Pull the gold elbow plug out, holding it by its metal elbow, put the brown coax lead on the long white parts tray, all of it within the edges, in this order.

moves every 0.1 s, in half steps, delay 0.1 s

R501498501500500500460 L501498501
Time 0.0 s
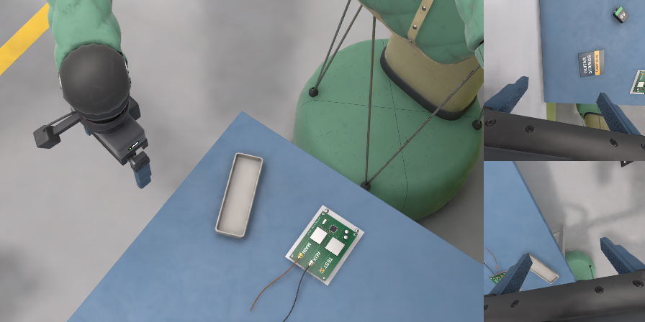C565 R457758375500600500431500573110e437719499 L597734285500600500431500573110e567655406

R514502497500498500460 L501496501
R535510491500498500460
R560518481500496500460
R582526473500494500460
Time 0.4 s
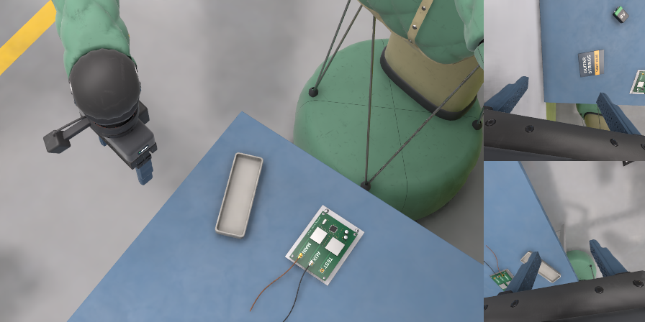C565 R462760374500600500431500572070e437719498 L597734285500600500431500573110e567655406

R589530469500492500460
R594530467500492500460e522514439
R595530469500492500468e525512439
R595530469497492500500e525516439
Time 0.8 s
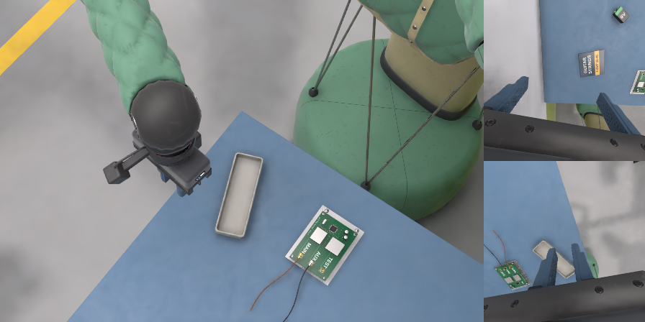C565 R484768366500600501426499567010e442721484 L597734284500600500431500573110e567655406

R595534469499492499500e528518437
R594532470500492500500e530520434
R595532469500492500500e535524430
R594530470499492499500e535522435
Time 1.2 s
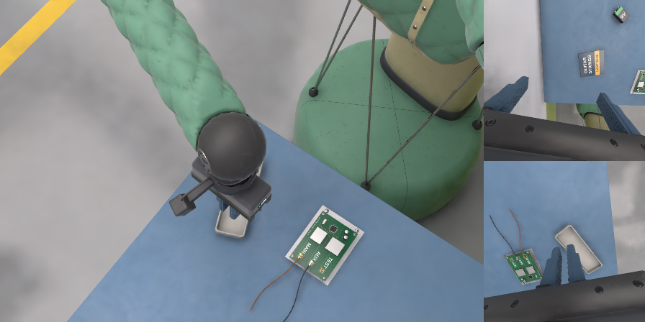C565 R505775358500600500422499563010e449723471 L597734284500600500431500573110e567655406

R592530469499492499500
R591530470500492500500
R579528475500494500500
R564520480499494499500
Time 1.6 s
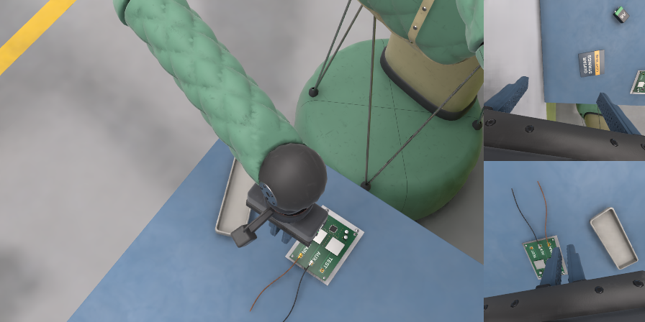C565 R524782351500600501419499558010e457725458 L597734284500600500431500573110e567655406

R540510489
R516502499 L499496504
hold
hold
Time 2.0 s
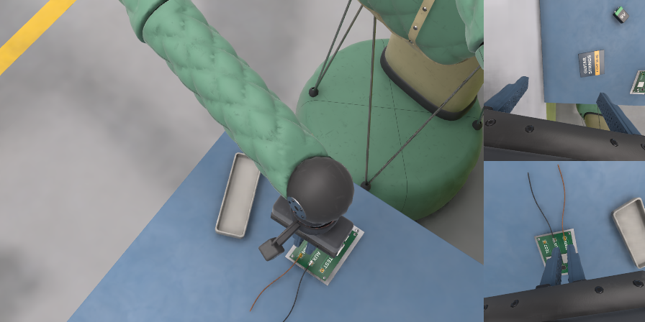C565 R529784350500600500418500557010e460727455 L597734284500600500431500573110e567655406

hold
hold
hold
R501494504
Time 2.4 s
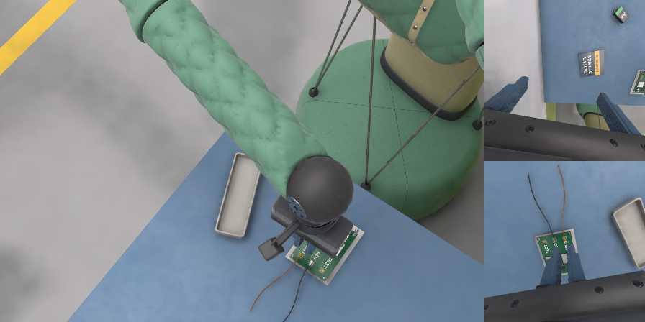C565 R529784350500600500418500557010e460727455 L597734284500600500431500573110e567655406

hold
hold
L501496504
hold
R500500503
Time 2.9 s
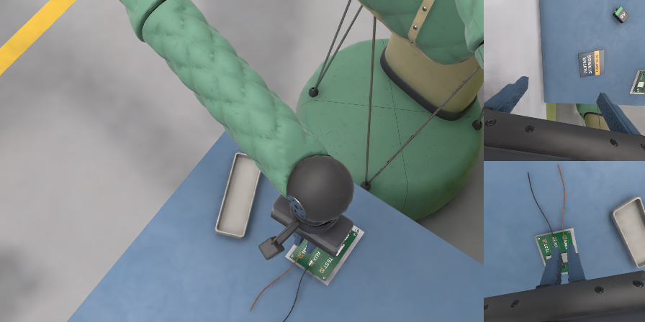C565 R529784350501600500418500557010e459727455 L597734285500600500431500573110e567655406

R499516504
R497532503499502501500
R499540501
R499538501501502501500
